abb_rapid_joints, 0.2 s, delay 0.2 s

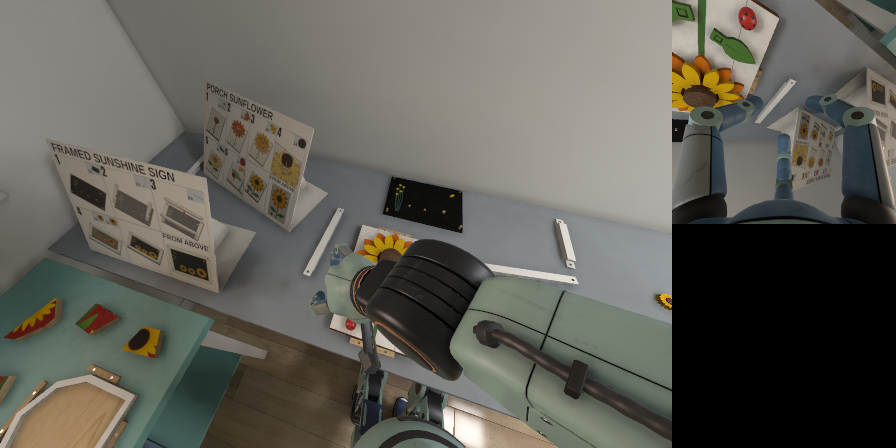R joints -59 -24 139 -20 32 -17, 191 274 176, 26 38 -89, -1 92 39, 56, tips 0 -36 147, 31 18 146, -31 18 147. Torso joints 117. Base. Camera 58 233 574, 53 18 -83, 32 -95 0
MoveAbsJ [-58.7,-24.2,139.2,-20.3,32.3,-17.3], vmax, fine, tool0;
g_MoveTo 56.0;
Set_thumb [0.0,-35.7,146.7];
Set_index [31.1,18.0,146.5];
Set_middle [-31.5,18.3,146.7];
Set_torso [117.1];
Set_base [0.0,0.0,0.0];

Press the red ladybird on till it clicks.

Stop;
